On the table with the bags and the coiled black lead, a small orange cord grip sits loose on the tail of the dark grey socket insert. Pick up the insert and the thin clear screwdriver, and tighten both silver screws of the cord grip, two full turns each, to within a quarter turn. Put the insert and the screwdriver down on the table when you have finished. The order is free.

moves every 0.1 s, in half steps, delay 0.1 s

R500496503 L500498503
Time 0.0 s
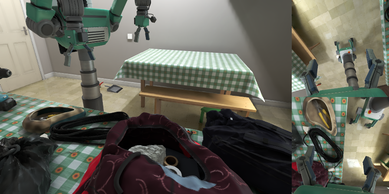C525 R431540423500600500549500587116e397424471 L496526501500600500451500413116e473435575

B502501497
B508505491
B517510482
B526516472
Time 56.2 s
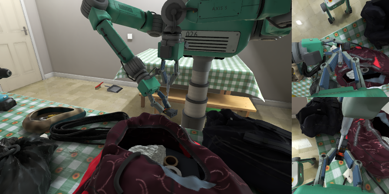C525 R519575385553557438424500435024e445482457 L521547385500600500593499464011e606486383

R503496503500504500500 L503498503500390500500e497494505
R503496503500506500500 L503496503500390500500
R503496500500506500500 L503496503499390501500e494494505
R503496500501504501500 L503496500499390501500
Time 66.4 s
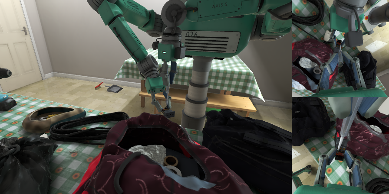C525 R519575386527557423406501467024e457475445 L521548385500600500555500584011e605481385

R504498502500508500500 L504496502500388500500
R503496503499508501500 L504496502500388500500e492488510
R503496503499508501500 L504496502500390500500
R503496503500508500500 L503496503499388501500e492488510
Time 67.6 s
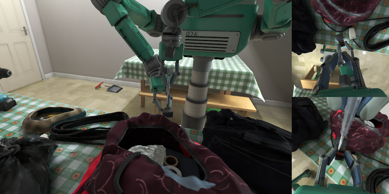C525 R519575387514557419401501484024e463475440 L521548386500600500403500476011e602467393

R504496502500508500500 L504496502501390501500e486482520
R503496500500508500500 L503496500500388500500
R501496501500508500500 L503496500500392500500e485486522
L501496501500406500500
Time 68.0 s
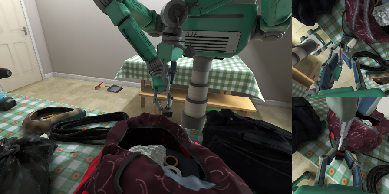C525 R519575387508558419400501490024e465475439 L521548386500600500449500414011e600462398

L503496503499428501500
L504498502499458501500
hold
L503500500500498500500
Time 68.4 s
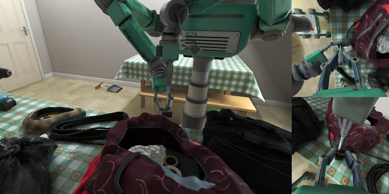C525 R519575387507558419400501491024e465476439 L521548386500600500490500400011e598460401

L503498500
hold
hold
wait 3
L504498502500504500500
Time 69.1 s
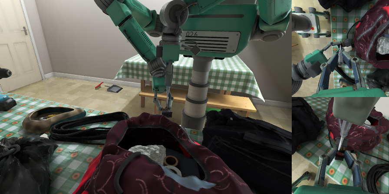C525 R519575387507558419400501491024e465476439 L521548386500600500490500401011e598460401

L504500502500506500500
L504502502
L503502503500502500500
hold
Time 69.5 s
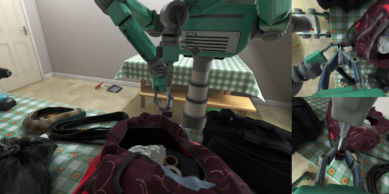C525 R519575387507558419400501491024e465476439 L521549386500600500487500401011e598461401

L504498504
Le500510492
hold
L503498503
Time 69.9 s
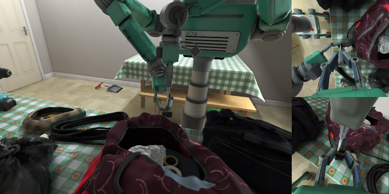C525 R519575387507558419400501491024e465476439 L521549386500600500487500401011e599461400

hold
L503498503
L503498500
hold
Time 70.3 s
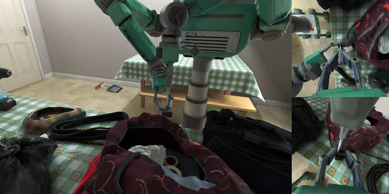C525 R519575387507558419400501491024e465476439 L521549386500600500487500401011e598461400

hold
hold
hold
L504498502500526500500
L504498502500556500500
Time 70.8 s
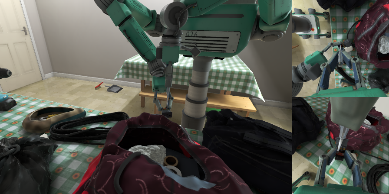C525 R519575387507558419400501491024e466476439 L521549386500600500481500402011e599461400

L504498502500584500500e507526475
L503498503500600500500
L504498502501608501500
L503498503503610500500e509534474
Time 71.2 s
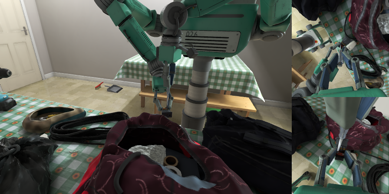C525 R519575387507558419400500491024e466476438 L521549386500600499424500435011e601465396

L503498503501610499500
L503498503500612500500e507536475
L504498502501610501500
L504498502503610500500
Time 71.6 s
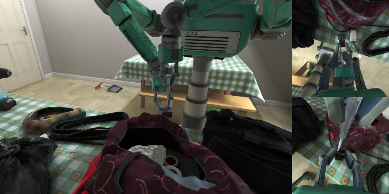C525 R519575387507558419400501491024e465475439 L521549386500600499400500499011e603470391

L503498500501610499500e504534483
L503498503500612500500
L504498502501612501500
R503496500 L504498502501610501500e504528486
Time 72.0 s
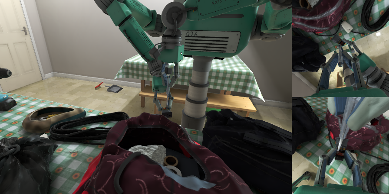C525 R519575387507558419400501491024e465476439 L521549386500600500429500571011e605475388

L503498503500610500500
L501498501500610500500e501532489
L501498501501612499500
L504498502501612499500e498528491
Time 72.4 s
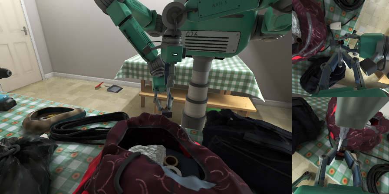C525 R519575387507558419400501491024e465476439 L521549386500600500510500599011e605480386

L504498502501610501500
L504498502501610501500e502526490
L503498503501610499500
L503498503501612499500e496526496
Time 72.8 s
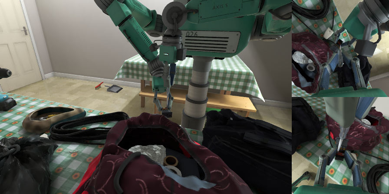C525 R519575387507558419400500491024e466476439 L521549386500600500578500563011e606483384

L503498503501612499500
L503498503500612500500e499522496
L503498503500610500500
L503498503501610499500e497524497
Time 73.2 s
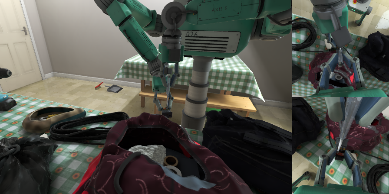C525 R519575387507558419400501491024e465476439 L521549386500600499599500489011e606487383

L504498502501612499500
L503498500501612499500
L503498500500610500500e496518498
L503498503500608500500
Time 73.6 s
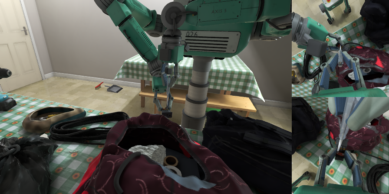C525 R519575387507558419400500491024e465476439 L521549386500600500569500427011e606489382

L503498503501594501500
L504498502501574501500e496512498
L503498503500542500500
hold
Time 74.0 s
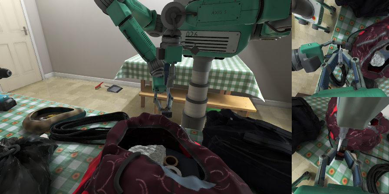C525 R519575387507558419400500491024e465476439 L521549386500600500515500401011e606491382

hold
hold
L503490500
L503482500501500501500
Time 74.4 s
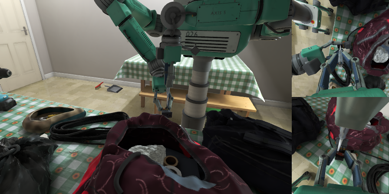C525 R519575387507558419400501491024e465476439 L521549386500600499512499401011e606491382

L503470503
L504462502
L503466500
L503476500
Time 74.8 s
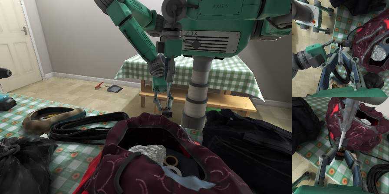C525 R519575387507558419400501491024e465476439 L521543386500600500512500401011e606487383

hold
hold
hold
R499506511 L506500500500500503500
R497518521 L510506496498500507500e513514488
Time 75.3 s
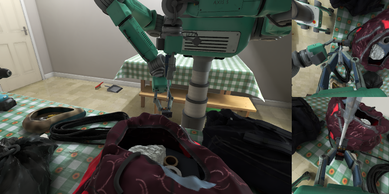C525 R519575387507558419400501491024e465476439 L521542386500600500512500401011e607487383

R492536536 L513514491498498513500
R491548543 L518522487498498518500
R492558539 L519532485497498521500
R497560527 L518542487497498521500
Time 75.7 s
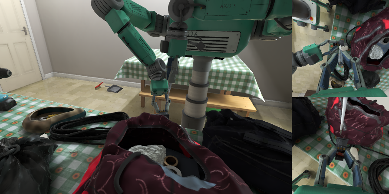C525 R517583394507558419400501491024e462487438 L524546384490599498513499401011e615490377

R499558514e502558487 L515562489499500520500e540546475
R500552506e506548486 L512582492499500517500e529558482
R501542501 L509594495499500514500e522566486
R503530500 L507592496498500513500e518560490
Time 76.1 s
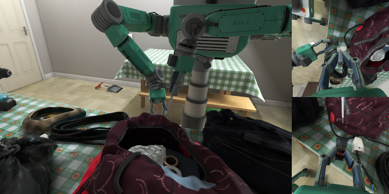C525 R516596396507557419400501491024e462498435 L526561381477597497514500401011e623500373

R503516503 L510580499498500510500e516552494
R503508503 L513566502498500507504e513544496
L524548503
L534534505
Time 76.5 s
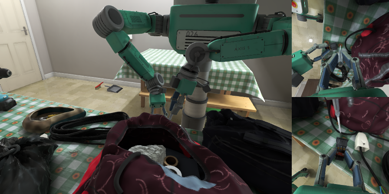C525 R516599396507558419400501491024e463500435 L528578381471596496514500401011e626509372

L546534507
L552546507
L549558507501500499500e534532493
R499498499 L539558505e529534496
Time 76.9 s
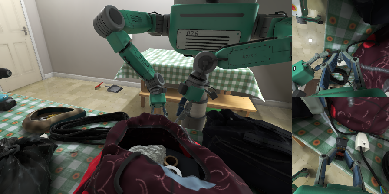C525 R517599396507558419400500491024e463500435 L538587382471596496514500401012e634512370

L535550506e523532498
L527544506e514528501
L518538505e507524502
L511530503e504518502
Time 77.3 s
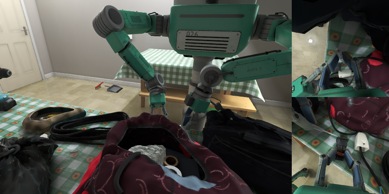C525 R516599396507558419400501491024e463500435 L543596383471596496514500401012e638518370

L507516502e501512501
L506510500
hold
hold
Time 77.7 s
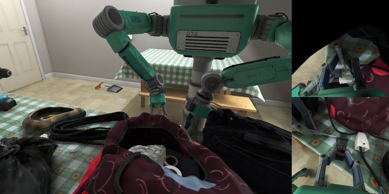C525 R516599396507558419400501491024e463500435 L544600383471596496514500401011e638519370

hold
hold
R501498501500500500520 L501498501500500500511
hold
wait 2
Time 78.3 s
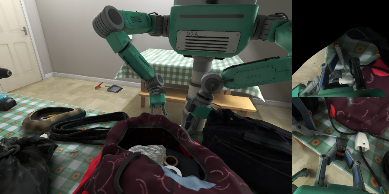C525 R516600396507558419400501491031e463500435 L544600383471596496514500401022e638519370

hold
hold
R503496500 L501494501
R503488500 L501488501
R501478501 L501478501
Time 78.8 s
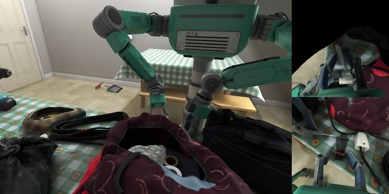C525 R516599396507558419400501491044e463500435 L544600383471596496514500401023e638519370

R501460501 L503460503
R503442503 L503444503e504474496
R504428502 L503428500e504468496
R503424500 L503426500e507464496
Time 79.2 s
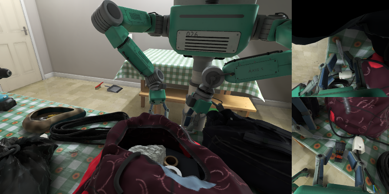C525 R516591397507558419400501491044e461490437 L544591383471596496514500401022e639513369

R501438499 L503436500e506468497
R501458501 L501458501
R501480501 L501480501
hold
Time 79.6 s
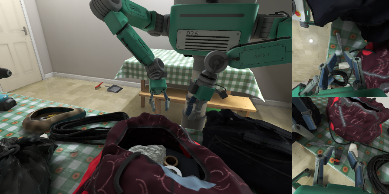C525 R516580396507558419400501491044e460482440 L544580383471596496514500401023e640508369

L501496501
R501496501
hold
hold
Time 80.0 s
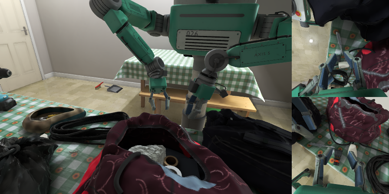C525 R516579396507558419400501491044e460481440 L544580383471596496514500401022e640507369

hold
hold
hold
hold
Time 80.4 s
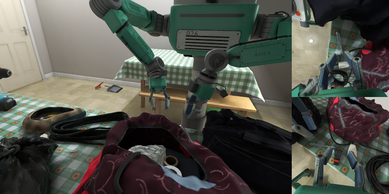C525 R516579396507558419400501491044e460481440 L544580383471596496514500401022e640507369

done
